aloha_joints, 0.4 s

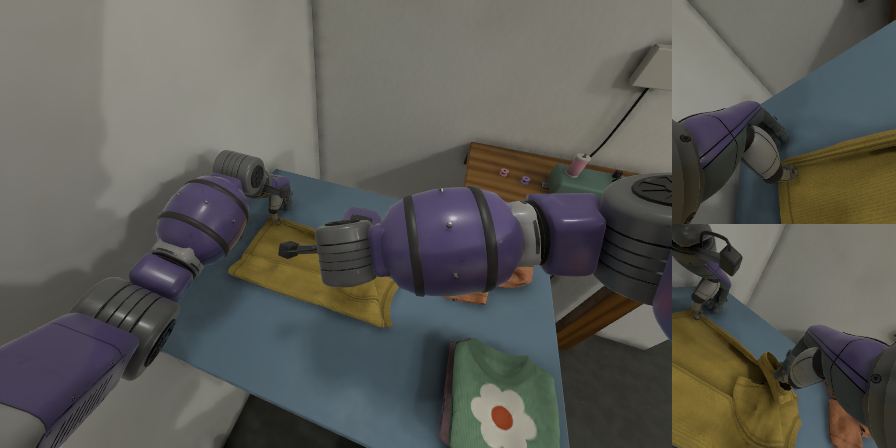R joints 99 16 -106 105 25 -88 109, 501 25 90, 19 -2 -98, 97 -13 19, 0, tips 13 48 123, 22 47 125, 3 52 127, -12 47 122. L joints 60 18 -21 65 23 -62 6, 643 216 16, -3 0 -100, -100 9 3, 39, tips 15 -20 124, 21 -74 125, 4 -74 125, -13 -74 122. Torso joints 459. Base. Head 8 48. Camera 152 11 544, 66 9 -74, 14 -99 0
[1.050, 0.311, -0.359, 1.143, 0.401, -1.088, 0.101, 0.41, 0.015, -0.020, 0.124, 0.021, -0.074, 0.125, 0.004, -0.074, 0.125, -0.013, -0.074, 0.122, 1.731, 0.271, -1.851, 1.838, 0.437, -1.538, 1.896, 0.00, 0.013, 0.048, 0.123, 0.022, 0.047, 0.125, 0.003, 0.052, 0.127, -0.012, 0.047, 0.122, 0.459, 0.000, 0.000, 0.000, 0.139, 0.836]

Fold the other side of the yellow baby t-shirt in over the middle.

[1.031, 0.320, -0.356, 1.174, 0.401, -1.098, 0.107, 0.27, 0.015, -0.026, 0.124, 0.021, -0.066, 0.125, 0.004, -0.067, 0.125, -0.013, -0.065, 0.122, 1.731, 0.271, -1.850, 1.838, 0.437, -1.538, 1.896, 0.00, 0.021, 0.085, 0.098, 0.017, 0.024, 0.111, 0.005, 0.036, 0.117, -0.012, 0.048, 0.122, 0.459, 0.000, 0.000, 0.000, 0.139, 0.836]
